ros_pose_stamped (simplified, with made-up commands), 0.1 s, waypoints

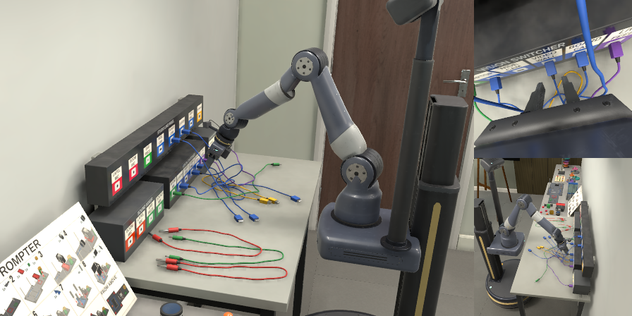R 610 -115 68, 48 1 -88, 2 -100 0, 36. Base. Camera 92 1609 758, 21 -92 -34, -97 -24 3
pose: {position: {x: 0.6098, y: -0.1154, z: 0.0676}, orientation: {x: -0.969, y: -0.010, z: -0.246, w: 0.000}}
gripper: {position: 0.0362}
base: {forward: 0.0000, left: 0.0000, turn_left: 0.000}

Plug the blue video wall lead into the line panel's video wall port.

pose: {position: {x: 0.6027, y: -0.1183, z: 0.0879}, orientation: {x: -0.969, y: -0.010, z: -0.247, w: 0.003}}
gripper: {position: 0.0428}
